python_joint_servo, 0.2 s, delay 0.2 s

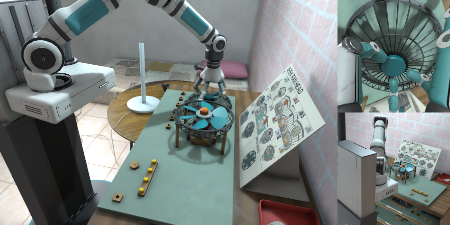R joints -46 50 79 0 51 35, 504 455 63, -1 0 -100, 98 18 -1, 47, tips 0 -31 133, 112 -37 130, 19 26 132, -19 26 132, -113 -37 129. Torso joints 674. Base. Camera 731 -505 567, -35 78 -52, 91 41 0
arm.servo_j([-0.796, 0.868, 1.380, 0.002, 0.897, 0.613])
arm.gripper.move(0.047)
arm.move_thumb(0.000, -0.031, 0.133)
arm.move_index(0.112, -0.037, 0.130)
arm.move_middle(0.019, 0.026, 0.132)
arm.move_ring(-0.019, 0.026, 0.132)
arm.move_little(-0.113, -0.037, 0.129)
torso.move(0.674)
base.move(0.000, 0.000, 0.000)

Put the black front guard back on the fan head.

arm.servo_j([-0.796, 0.881, 1.379, 0.002, 0.885, 0.613])
arm.gripper.move(0.046)
arm.move_thumb(0.000, -0.030, 0.133)
arm.move_index(0.113, -0.037, 0.129)
arm.move_middle(0.017, 0.024, 0.133)
arm.move_ring(-0.017, 0.024, 0.133)
arm.move_little(-0.113, -0.036, 0.129)
